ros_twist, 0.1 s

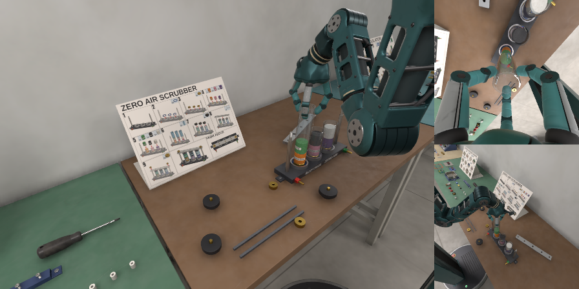R 343 -137 1026, 0 0 -100, -100 2 0, 42, tips 0 -29 152, 25 15 152, -25 15 152. Base. Camera -55 435 1336, 72 -44 -53, -56 -83 -8

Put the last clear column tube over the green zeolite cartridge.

twist: {linear: {x: 0.002, y: 0.005, z: -0.028}, angular: {x: -0.06, y: 0.02, z: 0.00}}
gripper: {position: 0.027}
thumb: {thumb_x: 0.000, thumb_y: 0.000, thumb_z: 0.000}
index: {index_x: 0.000, index_y: 0.000, index_z: 0.000}
middle: {middle_x: 0.000, middle_y: 0.000, middle_z: 0.000}
cmd_vel: {linear: {x: 0.000, y: 0.000}, angular: {z: 0.00}}
